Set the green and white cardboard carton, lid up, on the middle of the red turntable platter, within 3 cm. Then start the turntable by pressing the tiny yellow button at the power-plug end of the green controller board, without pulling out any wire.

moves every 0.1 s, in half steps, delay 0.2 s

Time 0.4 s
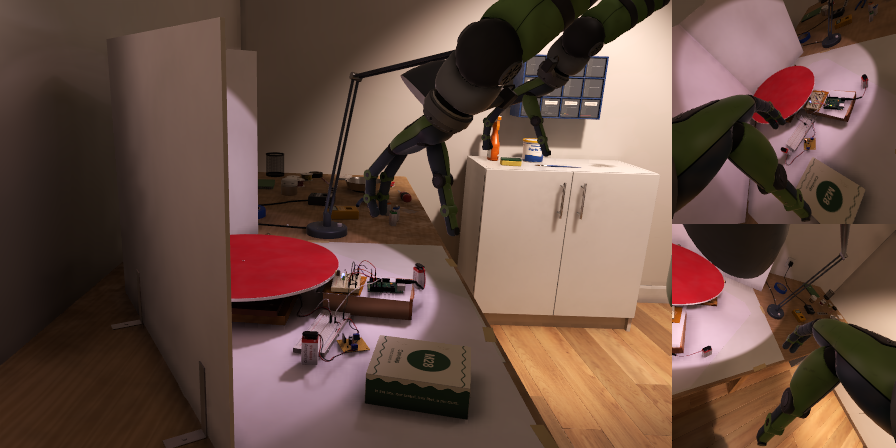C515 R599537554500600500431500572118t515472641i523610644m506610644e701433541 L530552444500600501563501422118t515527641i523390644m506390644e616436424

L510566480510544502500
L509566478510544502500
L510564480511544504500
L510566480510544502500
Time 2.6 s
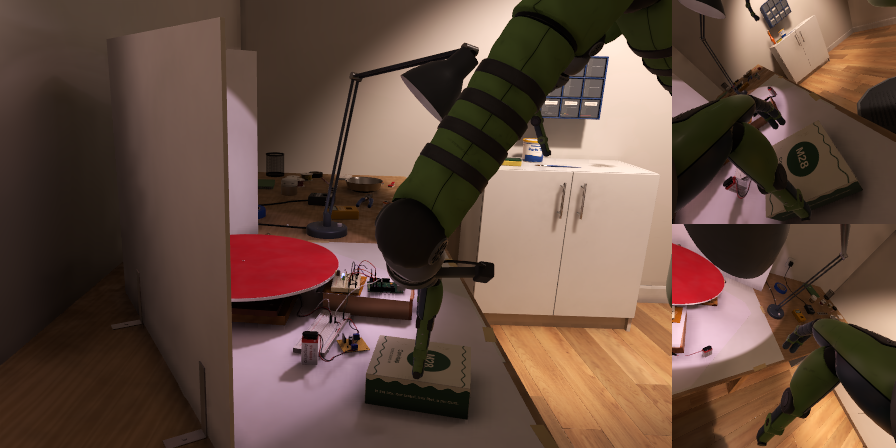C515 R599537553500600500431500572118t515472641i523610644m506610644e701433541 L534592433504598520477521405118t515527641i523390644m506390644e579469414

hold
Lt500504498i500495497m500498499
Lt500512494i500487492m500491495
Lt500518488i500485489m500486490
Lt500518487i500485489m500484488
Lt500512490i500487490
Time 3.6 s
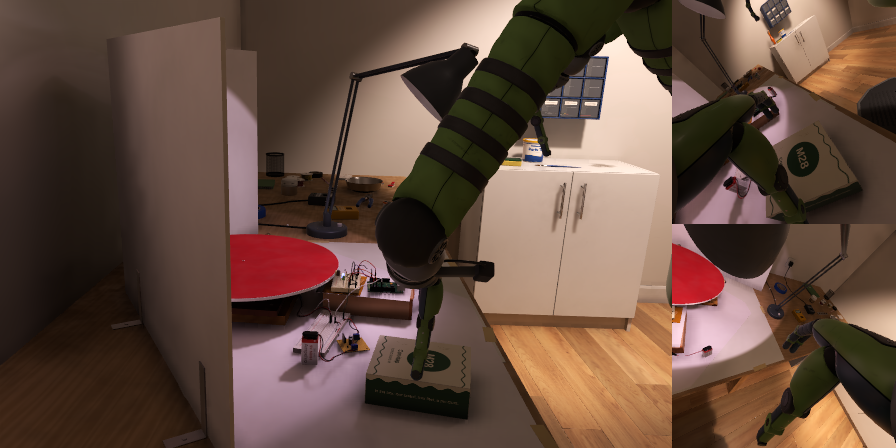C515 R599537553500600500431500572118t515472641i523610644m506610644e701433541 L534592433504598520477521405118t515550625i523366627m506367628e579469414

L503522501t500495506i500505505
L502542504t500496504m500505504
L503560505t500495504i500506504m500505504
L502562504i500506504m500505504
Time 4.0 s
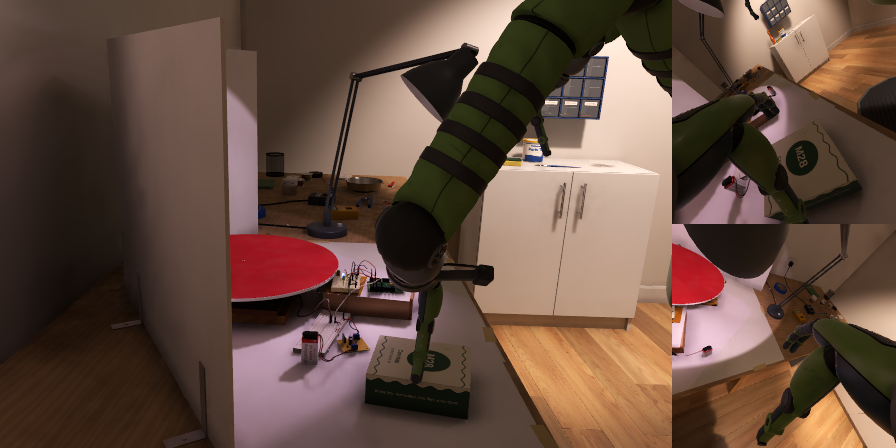C515 R599537553500600500431500572118t515472641i523610644m506610644e701433541 L534596433504598520477521405118t515546629i523370631m506371631e577472413

L504556503500500500500t500498501
L504542503i500499500m500501500
L503524501t500498501i500502501m500502500
Lt500500501i500500501m500501500
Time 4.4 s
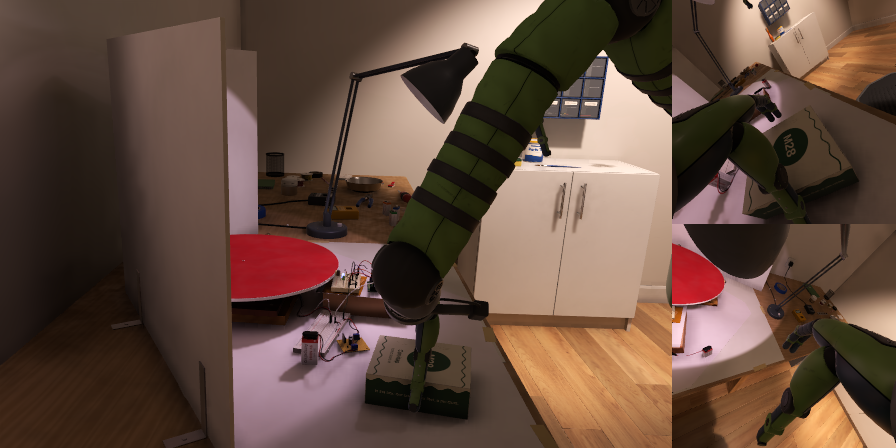C515 R599537553500600500431500572118t515472641i523610644m506610644e701433541 L534606434505598520477521405118t515543631i523375635m506375635e573479412

Lt500501500i500503501
L503498501t500496503i500506502m500503502
Lt500489506i500511503m500506502
Lt500498502i500500502m500501502
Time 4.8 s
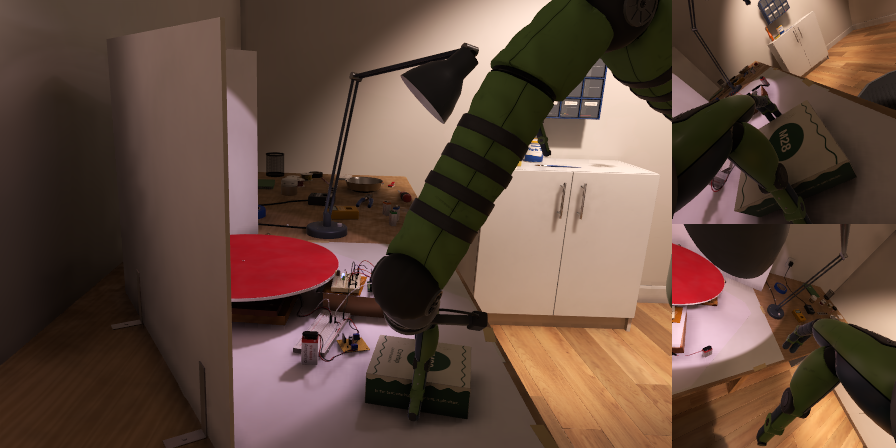C515 R599537553500600500431500572118t515472641i523610644m506610644e701433541 L534608434505598520477521405118t515543632i523378636m506377635e572480412

Lt500501500i500495499m500503503
Lt500505497m500502503
Lm500505503
Lm500505503
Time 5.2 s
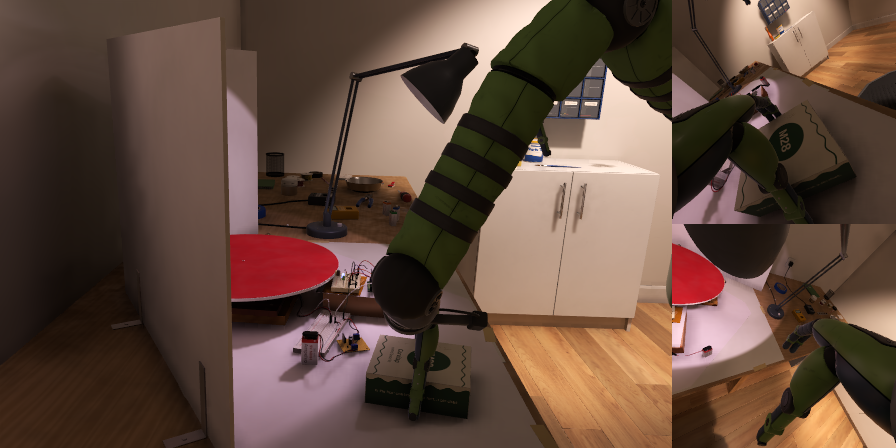C515 R599537553500600500431500572118t515472641i523610644m506610644e701433541 L534608434505598520477521405118t515540635i523377636m506381639e572480412

Lm500505503
Lm500505503
Lt500495503i500504501m500501499
Lt500489507i500509503m500503499
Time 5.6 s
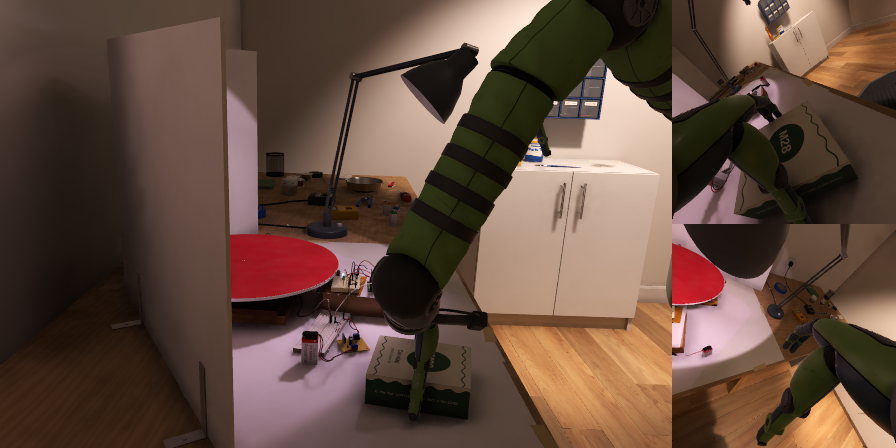C515 R599537553500600500431500572118t515472641i523610644m506610644e701433541 L534608434505598520477521405118t515543632i523376636m506385642e572480412

Lt500483509i499513504m500506499
Lt499487507m500507501
Lt499487505i500515505m500516503
Lt499486504i500514505m500516503
Lt500486505
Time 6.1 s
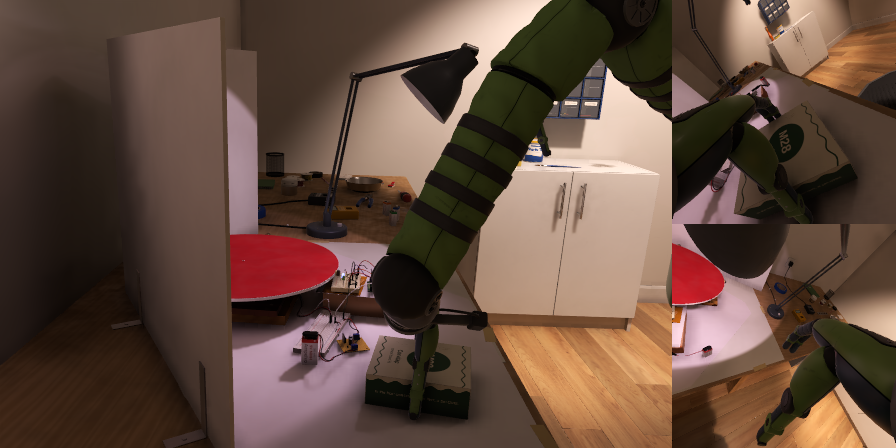C515 R599537553500600500431500572118t515472641i523610644m506610644e701433541 L534608434505598520477521405118t515533638i523385639m506385641e573480412

hold
hold
L501498497
L502492499
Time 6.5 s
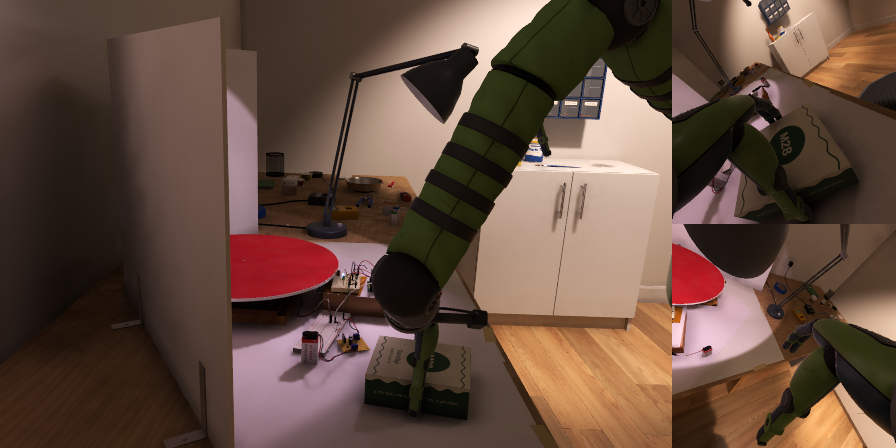C515 R599537553500600500431500572118t515472641i523610644m506610644e701433541 L534607434505598521477521405118t515528640i523387641m506388643e573480412

L503486501
L503474501t499495501i499514503m500516501
L499454503
L496432506500496500500
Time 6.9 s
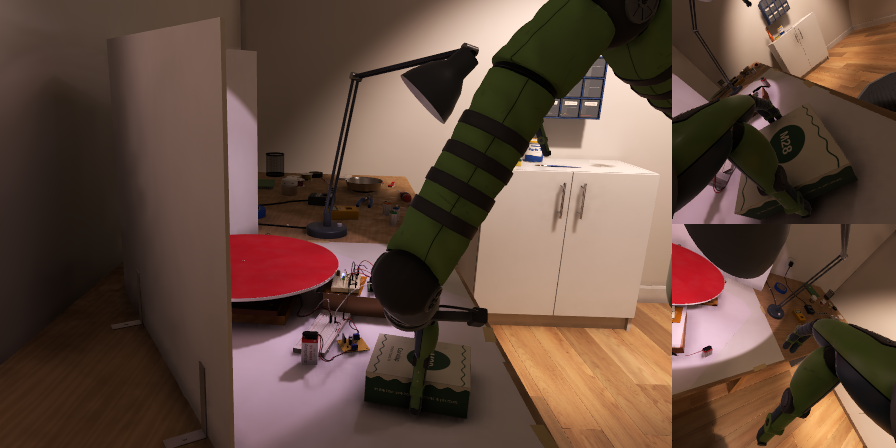C515 R599537553500600500431500572118t515472641i523610644m506610644e701433541 L534605434505598520477521405118t516525642i523386641m506387643e573479412

L488408517500488500500
L480392527500482500500
L468384540500478500500t498496501
L460390550500476500500
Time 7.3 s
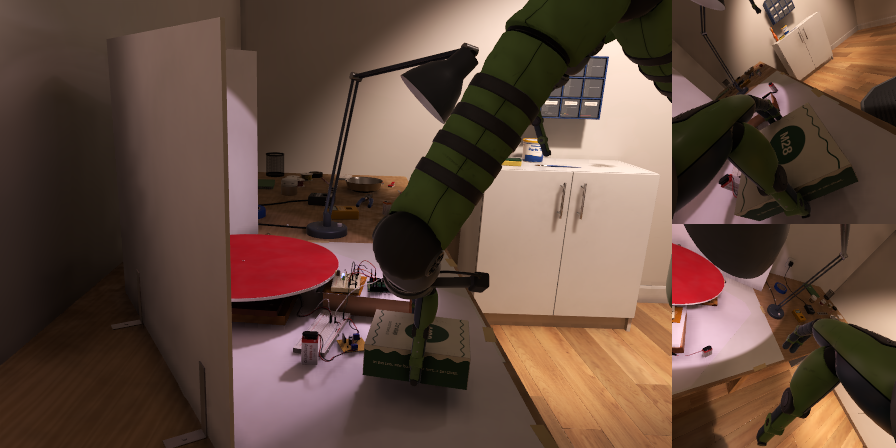C515 R599537553500600500431500572118t515472641i523610644m506610644e701433541 L531591437503598520483520404118t516525641i523387641m506388644e579469414

L446408563500474500500
L434430576500472500500
L426458586500474500500
L420480593500474500500
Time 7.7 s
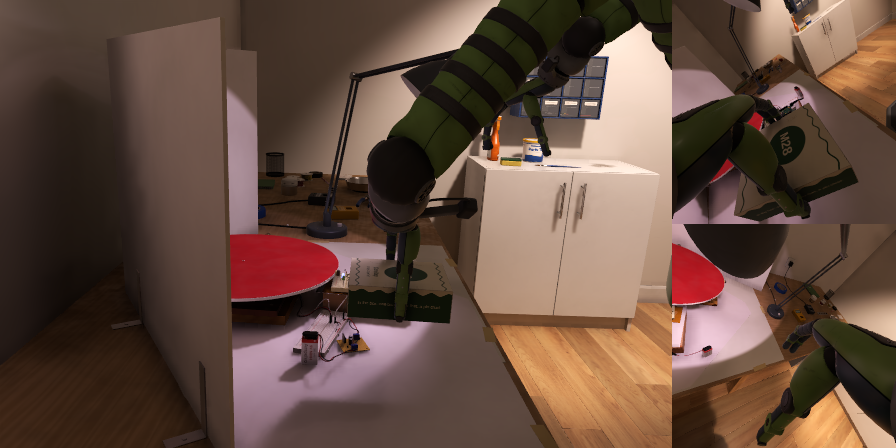C515 R599537553500600500431500572118t515472641i523610644m506610644e701433541 L522574447501598520499520402118t515525641i523387642m506388644e585459419

L419494596501476502500
L418496597501476502500
L418496597501476502500
L418496597501476502500
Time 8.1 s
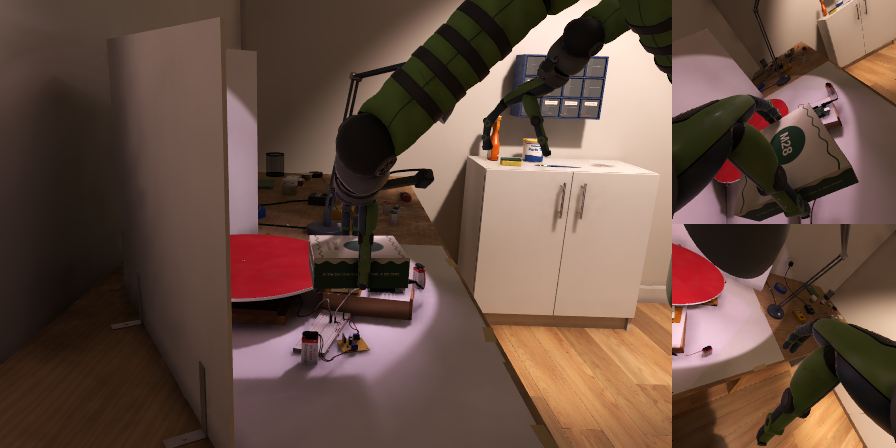C515 R599537553500600500431500572118t515472641i523610644m506610644e701433541 L506572464498598520514520403118t515525641i523387642m506388644e580462425

L417498595501476502500
L417498595501476502500e462534556
L417498595501476502500t498496501i500514502m500516501
L419498596499476503500
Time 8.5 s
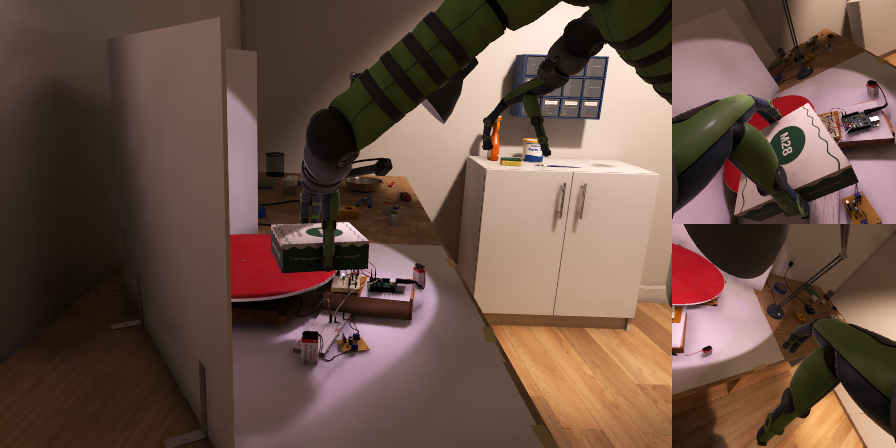C515 R599537553500600500431500572118t515472641i523610644m506610644e701433541 L491572482495598520529520406118t515525641i523388642m506388644e573468433

L419498596499476503500
L418500597499476503500
L418506597501476502500
L420516593499476503500
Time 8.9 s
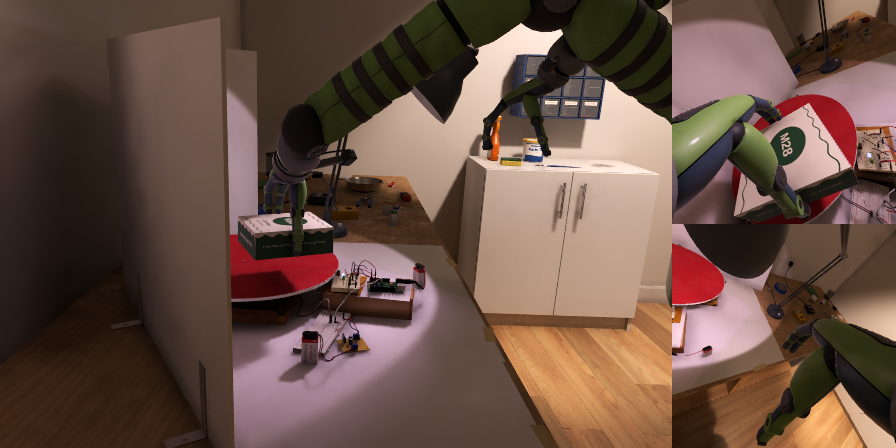C515 R599537553500600500431500572118t515472641i523610644m506610644e701433541 L475572499492598519542520412118t515526640i523389642m506389644e567475445

L425536584499478503500
L434552576499478503500
L451560556501484502500
L467552538499488503500
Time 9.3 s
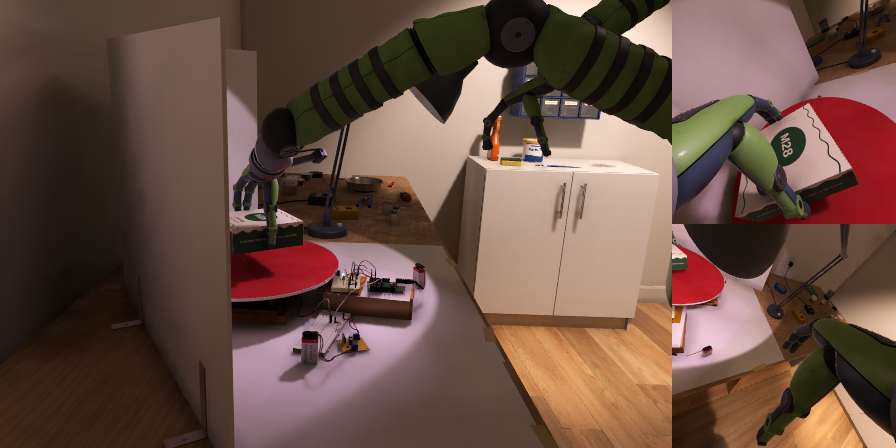C515 R599537554500600500431500572118t515472641i523610644m506610644e701433541 L461577515490598517554520418118t515526640i523389642m506390644e561489459

L484534517
hold
L503500501501500502500t500496502i499512503m500514501
hold
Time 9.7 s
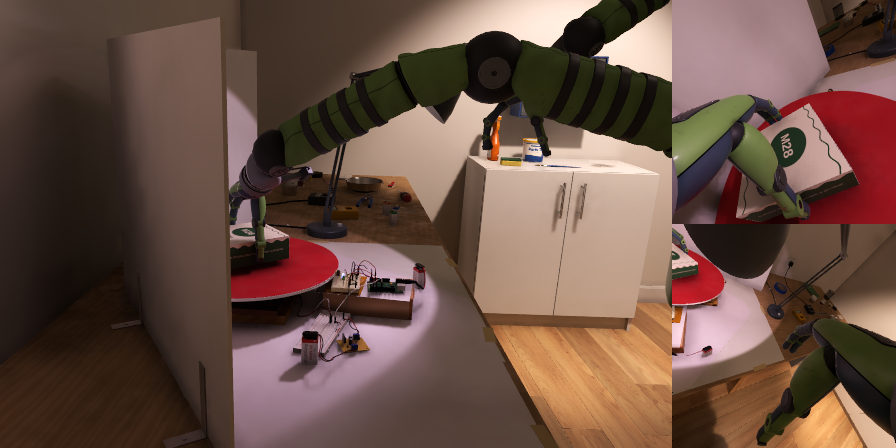C515 R599537553500600500431500572118t515472641i523610644m506610644e701433541 L456585520488598516558520421118t515526640i523390642m506390644e559498465

hold
L501506502498500501500
L500512504497500499500
L500514504
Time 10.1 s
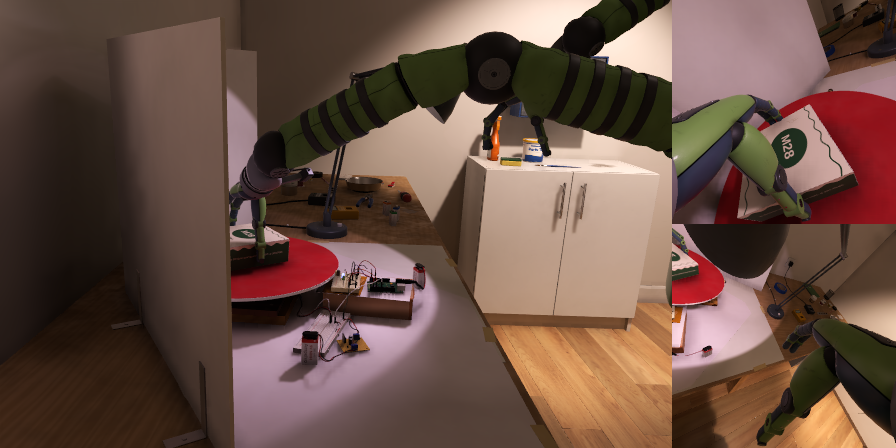C515 R599537553500600500431500572118t515472641i523610644m506610644e701433541 L456585520488598517558520421118t515527640i523390643m506390645e559498464

L501510502t499496501i500508501m500510500
Lt500498500i500503500m500503500
Lt500501500i500499500m500499500
Lt500502499m500499499
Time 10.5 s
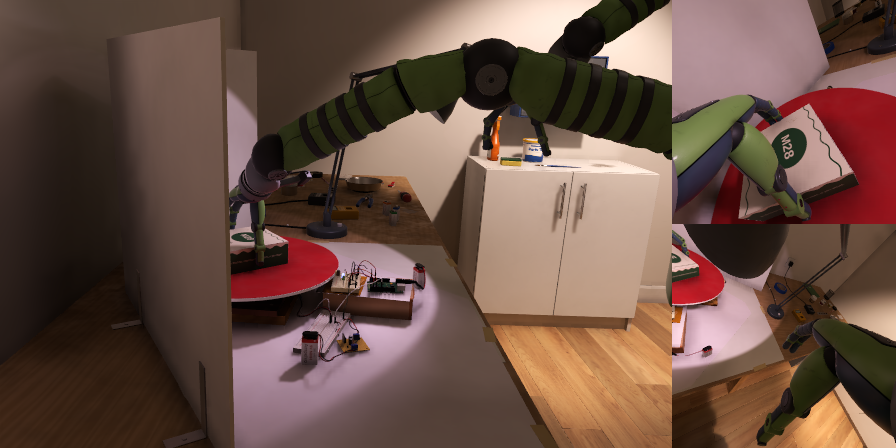C515 R599537553500600500431500572118t515472641i523610644m506610644e701433541 L456587521489598515559519421118t516527640i523389642m506390645e558500466

Lt500502499i500499501m500498499
Lt500502499i500499500m500498498
Lt499506497i500494497m500494496
Lt499511494i500489492m500491493
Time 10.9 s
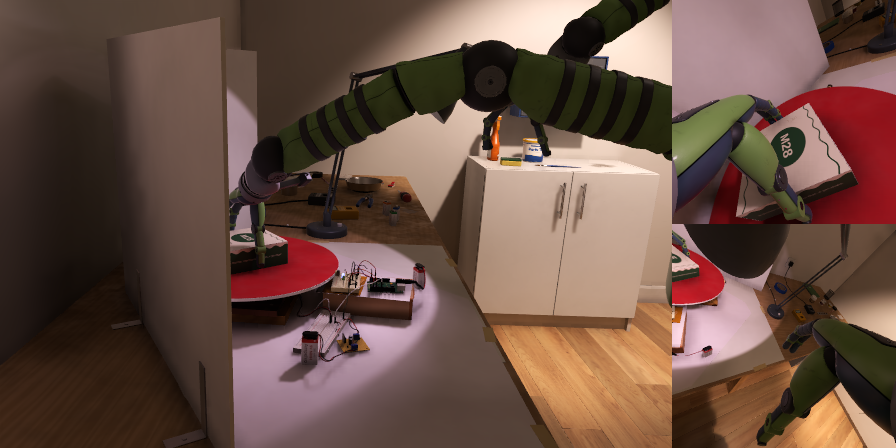C515 R599537553500600500431500572118t515472641i523610644m506610644e701433541 L456588521489598515559519421118t516530639i523386642m506387643e558500466

Lt500510494i500491494m500493495
Lt500504497i500496497
L504492500t500502498i500497498m500496497
L507470497t500503497i500496497m500495496
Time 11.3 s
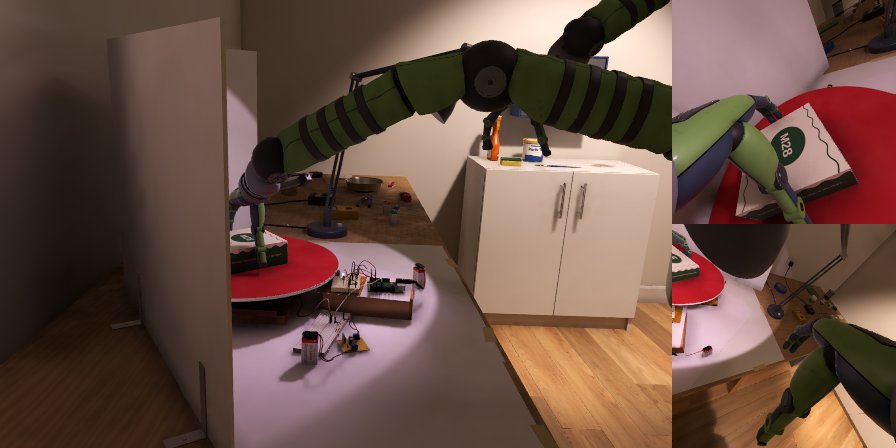C515 R599537553500600500431500572118t515472641i523610644m506610644e701433541 L456588521489598516558519421118t515542633i523377636m506378637e558500465

L516442492497502499500m500495496
L536416483491504495500t500502499e526424508
L557406475485508492500
L581416466479510488500
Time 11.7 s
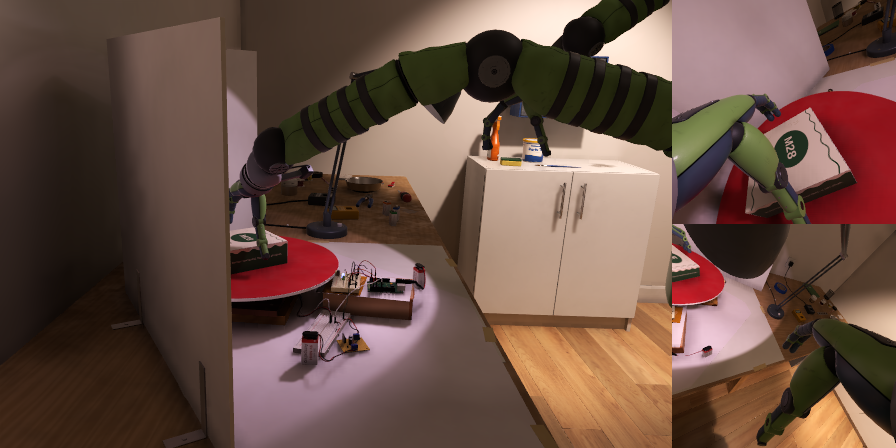C515 R599537553500600500431500572118t515472641i523610644m506610644e701433541 L458580519490598514558517420118t515544630i523373633m506373633e560493465

L597436461476512487500
L610462457475512485500
L616480456476512487500
L620492454476512487500
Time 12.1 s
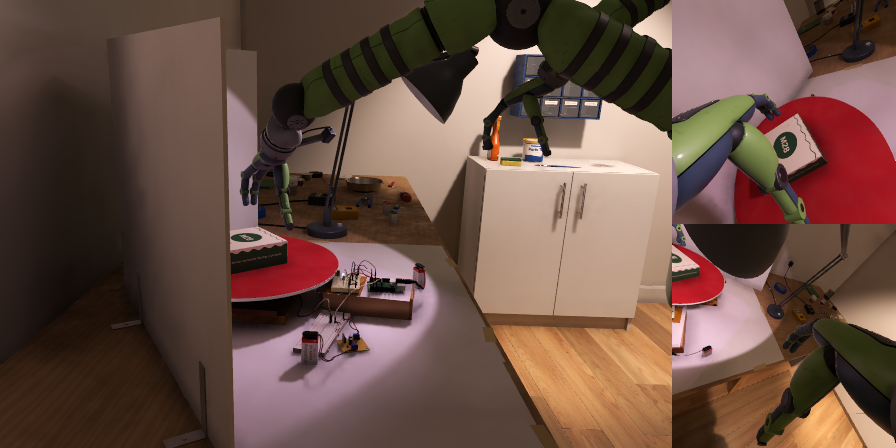C515 R599537553500600500431500572118t515472641i523610644m506610644e701433541 L474568512497600501553503415118t515544631i523373633m506373633e570473465

L620496454476512487500
L620496454475510485500
L621498456475510485500e556440506
L621500456476512487500e554446507
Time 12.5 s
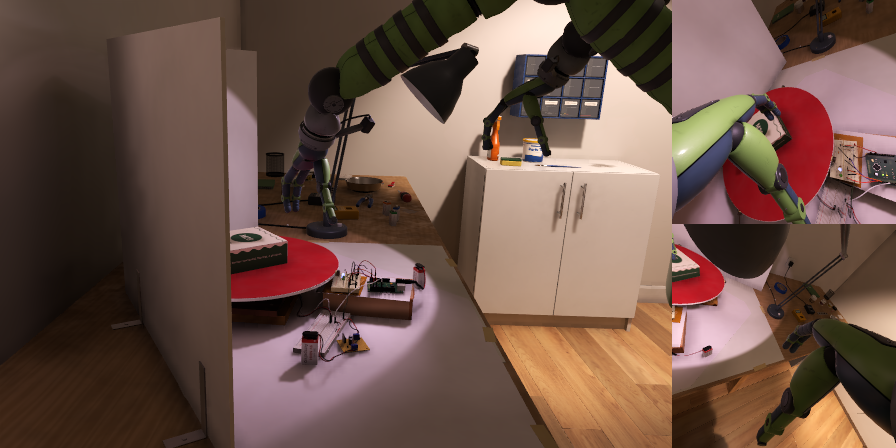C515 R599537553500600500431500572118t515472641i523610644m506610644e701433541 L496567503504599487546486412118t515544631i523373633m506373633e580459463

L621506456476512487500
L616510456476512487500
L611514458476510487500
L592516465480508490500
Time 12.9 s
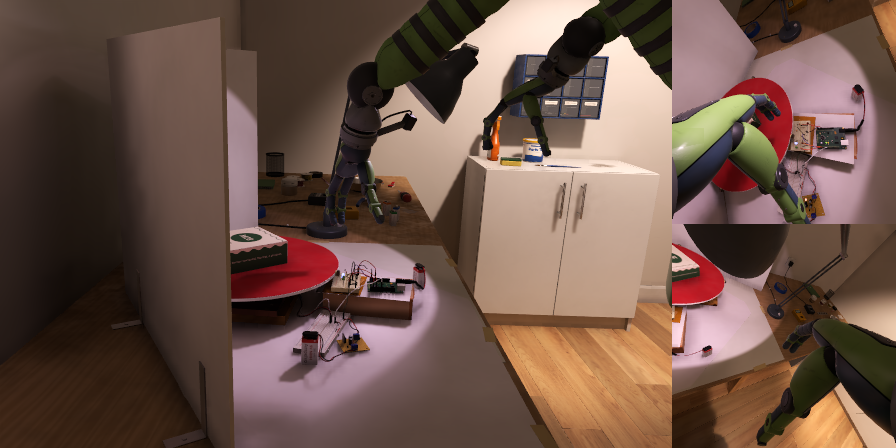C515 R599537553500600500431500572118t515472641i523610644m506610644e701433541 L517568495510596472539471413118t515544631i523373633m506373633e590449463

L571514473485506492500
L541508485491504495500
hold
L506498499
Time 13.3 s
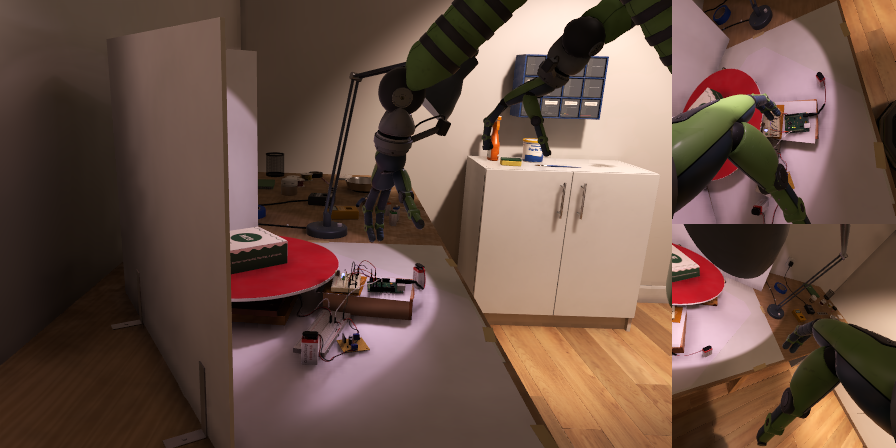C515 R599537553500600500431500572118t515472641i523610644m506610644e701433541 L531570489514592462533460415118t515544631i523373633m506373633e595445463

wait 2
Lt506496502i500498500
Lt536473509i501492497m500495501
L503498501t570429501i502476489m499476499
Lt571388476i503474486m499462492
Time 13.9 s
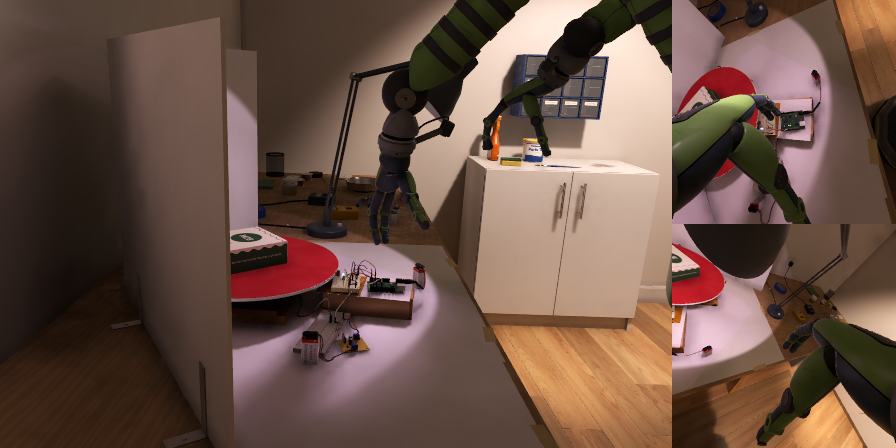C515 R599537553500600500431500572118t515472641i523610644m506610644e701433541 L531570488514591462533459415118t519542632i523371633m506373633e595445463

Lt525371451i503476483m498467489
Lt483401452m499478487
Lt466445473m499491493
Lt479483494i501500500m500498499
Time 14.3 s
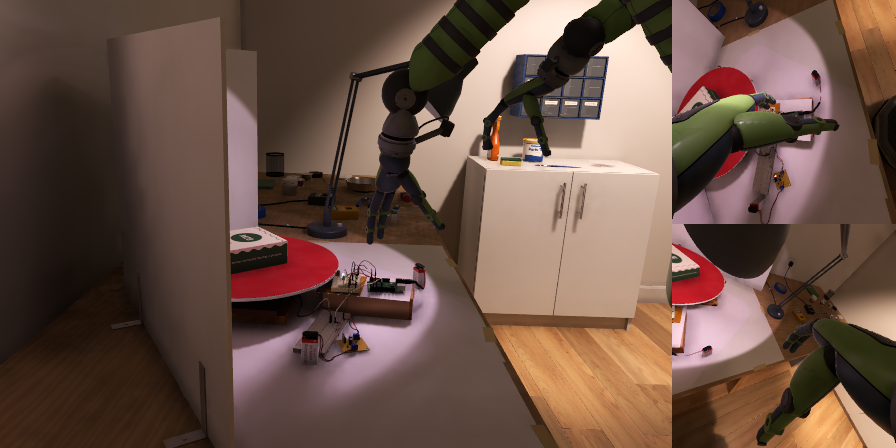C515 R599537553500600500431500572118t515472641i523610644m506610644e701433541 L531571488514591462533459415061t595413602i527341616m505333624e595445464

Lt491502508i501508509m500527520
Lt489513516i502525522m500601526
Lt480519519i502532524m501638477
Lt471520515i500533521m501607428
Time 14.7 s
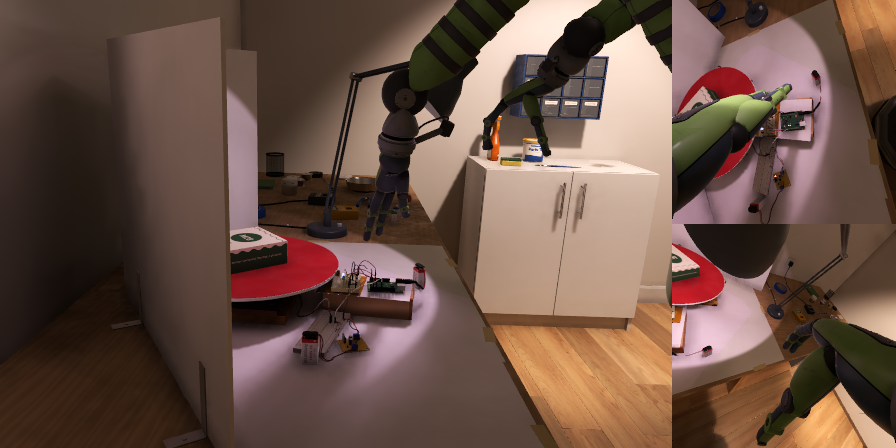C515 R599537553500600500431500572118t515472641i523610644m506610644e701433541 L531571488514591462533459415026t567385591i528343618m504343633e595445464

Lt478514507i501519510m501545429
Lt488514502i501510506
Lt497513498i502503502m500500491
Lt497513493i502503502m500499494
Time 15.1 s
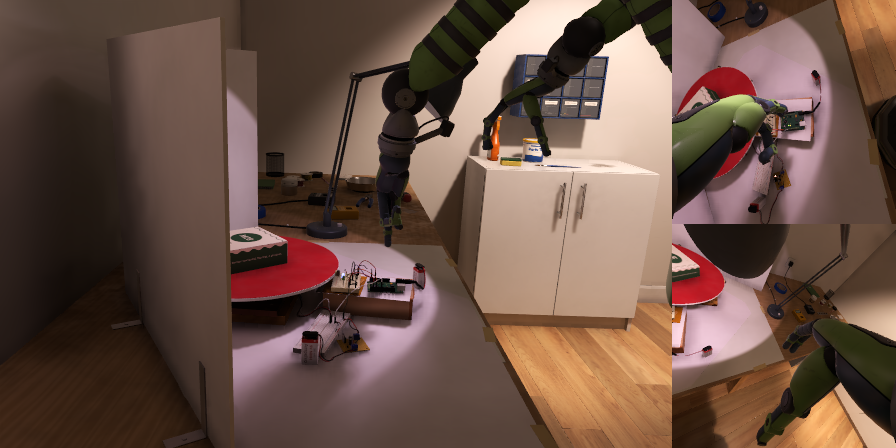C515 R599537553500600500431500572118t515472641i523610644m506610644e701433541 L531571488514591462533459415000t539397612i527375641m505471576e595445464

L504508500t498510496i501503501m500499495
L510528502t498504500
L514548502t499501500i500502500
L517562503
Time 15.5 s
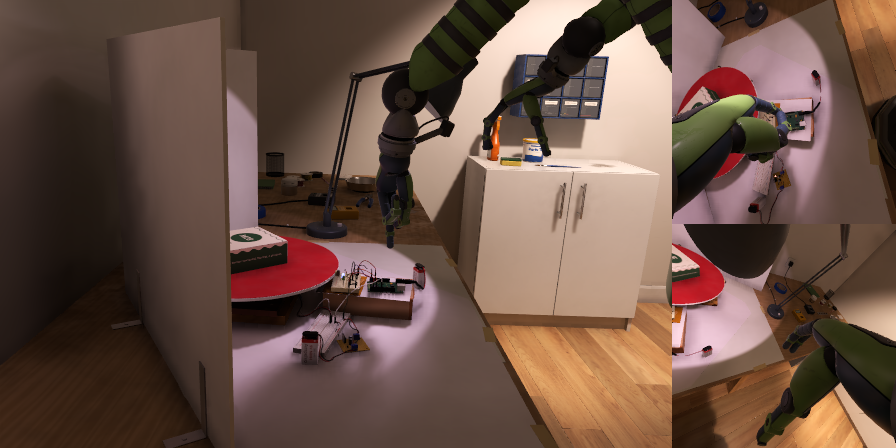C515 R599537553500600500431500572118t515472641i523610644m506610644e701433541 L532571488514591462533459415000t536408608i530380644m505470568e594446464

L514558502500500500500
L514548502
L510530502
hold
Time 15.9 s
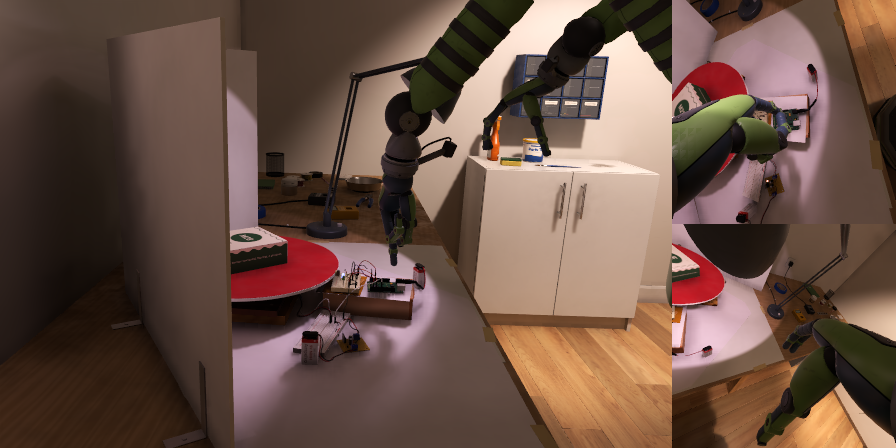C515 R599537553500600500431500572118t515472641i523610644m506610644e701433541 L534582489515591462533459415000t535409608i530381644m505470568e590450466

hold
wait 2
L507500501
L510504502
L512506503
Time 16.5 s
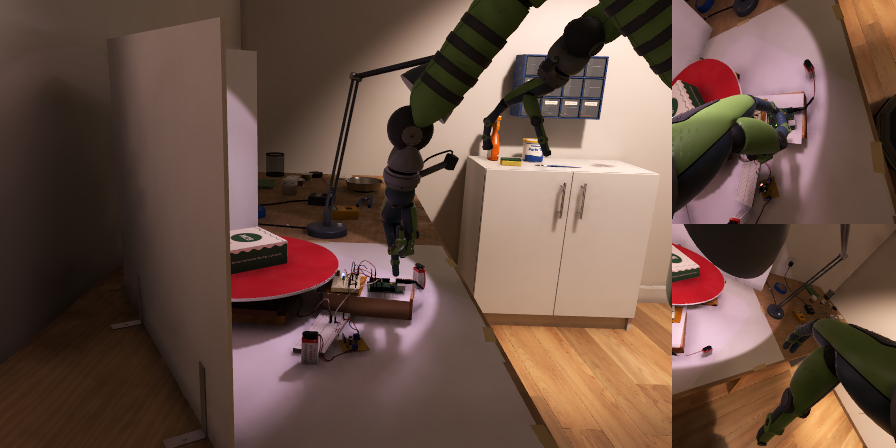C515 R599537553500600500431500572118t515472641i523610644m506610644e701433541 L535585489514591462533459415000t535409608i530381644m505470568e589451466

L511508504
L508508503
L505510502
L504510500
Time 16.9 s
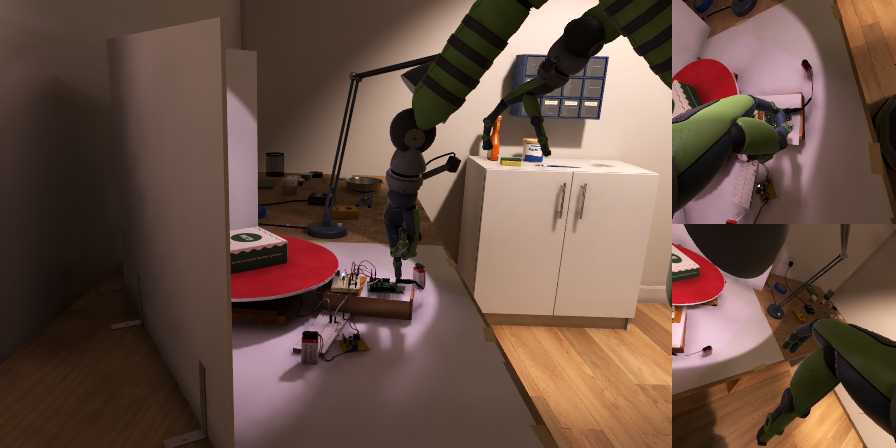C515 R599537553500600500431500572118t515472641i523610644m506610644e701433541 L536587490514591462533459415000t535409608i530381644m505470568e589451467

L504510500
L502508499
L502506499
L502504499500500500500
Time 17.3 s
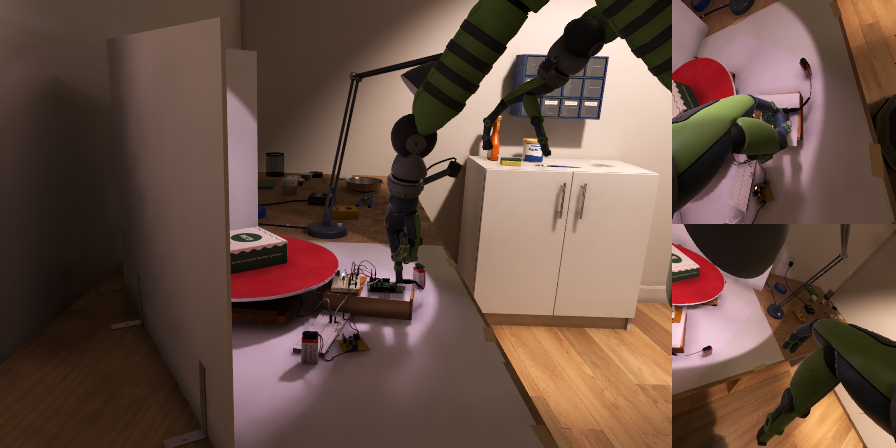C515 R599537553500600500431500572118t515472641i523610644m506610644e701433541 L537589490514591462532459415000t535409608i530381644m505470568e587452467

L503502501
L503502501
L503502501
L502504499
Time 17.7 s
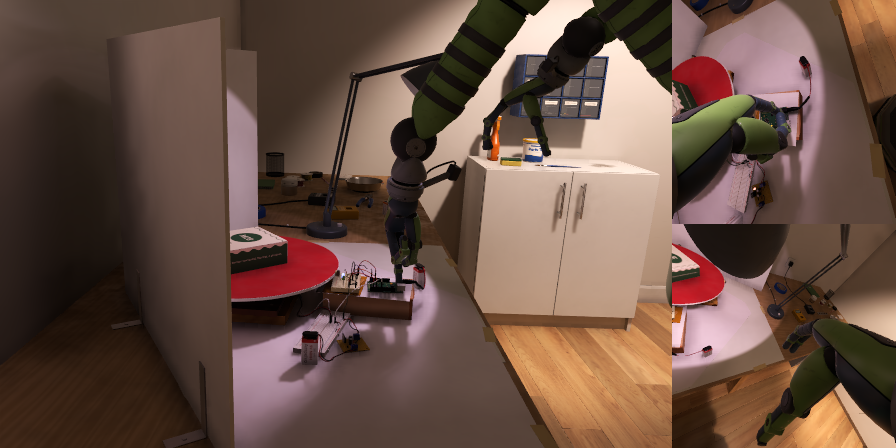C515 R599537553500600500431500572118t515472641i523610644m506610644e701433541 L537590490515591462532459415000t535409608i530381644m505470568e587453467

hold
L504504498
L504504498
L504506498
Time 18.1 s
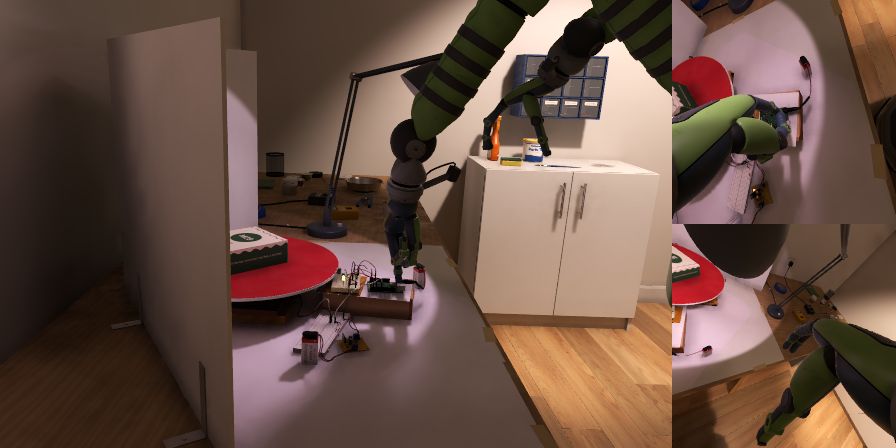C515 R599537553500600500431500572118t515472641i523610644m506610644e701433541 L536591490514592462532460414000t535409608i530381644m505470568e586453467

L502498499500500500500
Li500499500
hold
L504498500497500499500
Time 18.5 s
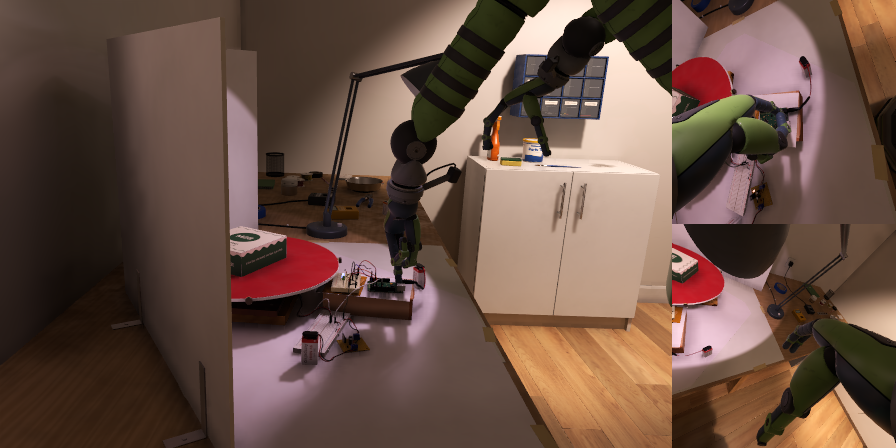C515 R599537553500600500431500572118t515472641i523610644m506610644e701433541 L536591490514592463532461414000t535409608i530382644m505470568e586453466

Li499500500
hold
L504498498
L503492496
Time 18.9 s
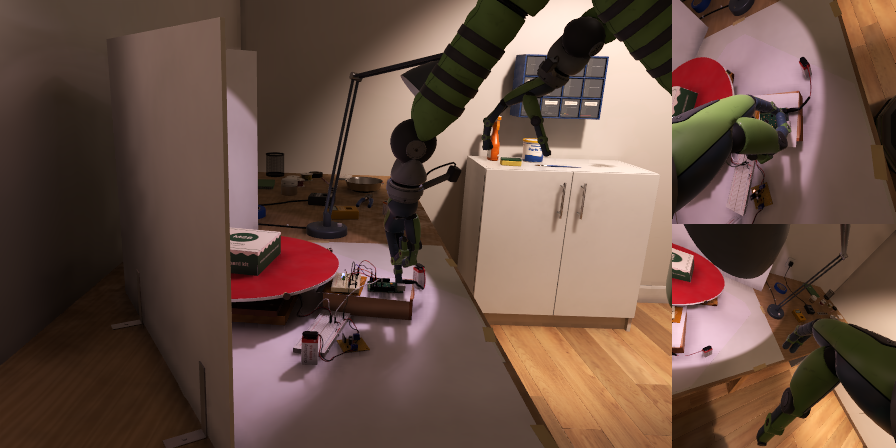C515 R599537553500600500431500572118t515472641i523610644m506610644e701433541 L537590490514592463532460414000t535409608i529381644m505470568e586453466

L503484496
L502476499
L503466501i501500500
L502448499
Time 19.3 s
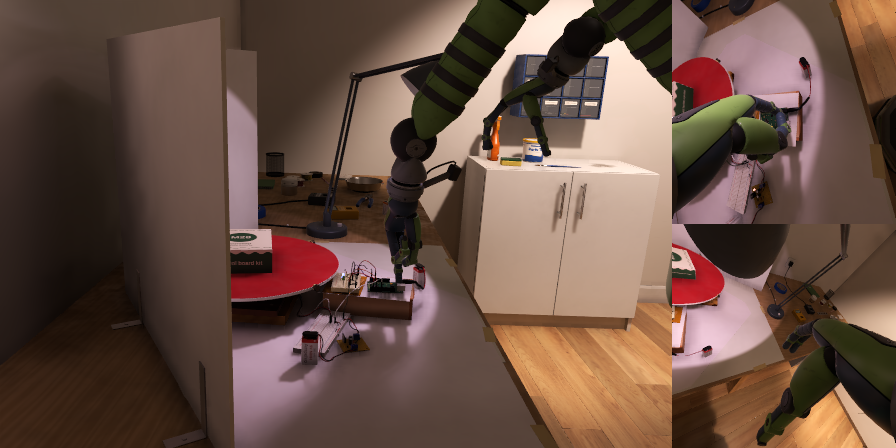C515 R599537553500600500431500572118t515472641i523610644m506610644e701433541 L537589490515592463532460414000t535409608i529381644m505470568e588452466

L504432494
L506422488
L509422482
L512432479
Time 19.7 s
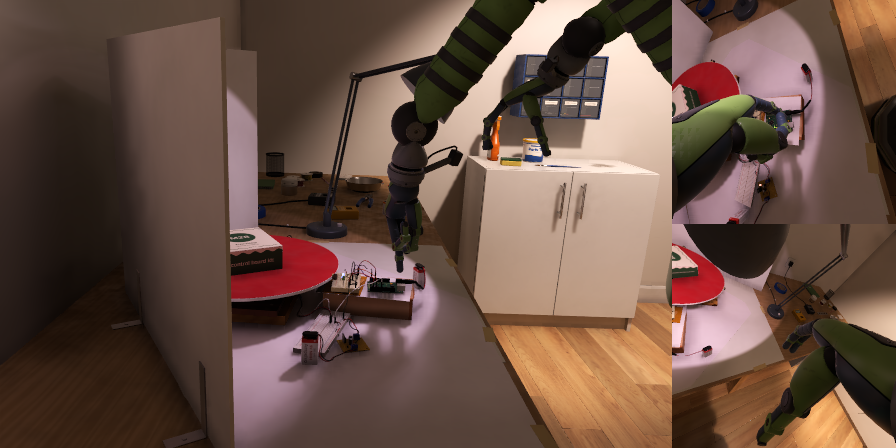C515 R599537553500600500431500572118t515472641i523610644m506610644e701433541 L537580489514592463532460414000t535409608i530381644m505470568e593447463

L510450480
L507472488
hold
hold
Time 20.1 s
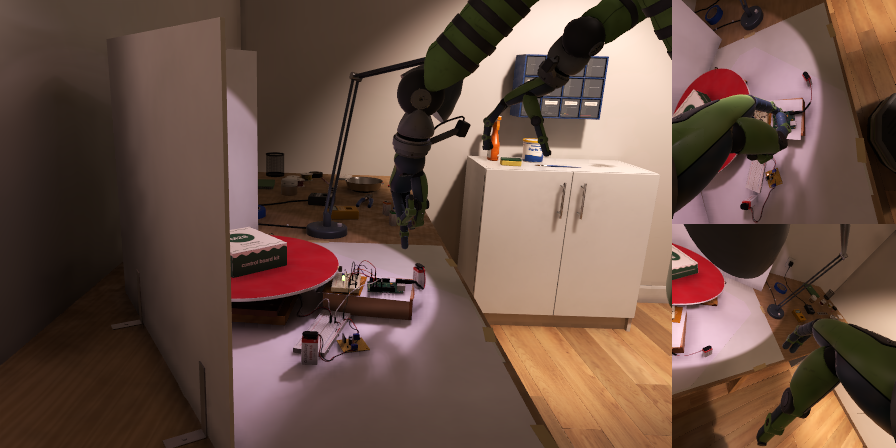C515 R599537553500600500431500572118t515472641i523610644m506610644e701433541 L538569486514592463532460414000t535409608i530381644m505470568e599442458

hold
hold
hold
hold
